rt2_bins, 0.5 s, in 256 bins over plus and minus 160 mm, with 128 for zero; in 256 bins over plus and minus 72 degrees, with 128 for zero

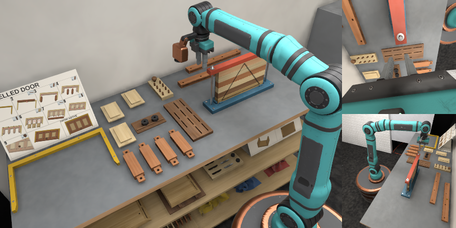R 646 160 278, 0 -1 -100, -98 -22 0, 30. Base. Camera -309 616 915, 72 -22 -66, -35 -93 -8

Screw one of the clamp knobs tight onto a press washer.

0 137 212 59 129 128 146 154 128 128 128
